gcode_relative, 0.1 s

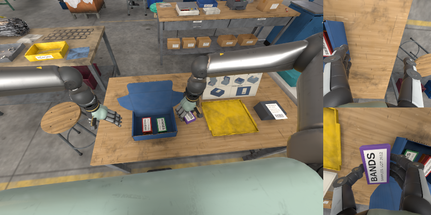R 450 -185 919, 0 -1 -100, -33 94 -1, 53, tips 0 -36 145, 23 34 146, 0 34 146, -23 34 146. L 444 265 916, 0 2 -100, 0 100 2, 126, tips 0 76 145, 23 -73 146, 0 -74 146, -23 -74 146. Base. Head -6 56. Camera 126 -7 1490, 55 -6 -83, -10 -99 0

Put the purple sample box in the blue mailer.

T1 G91 G1 X1.3 Y26.6 Z-1.5 A-0.2 B-0.2 C-3.5 S38.0
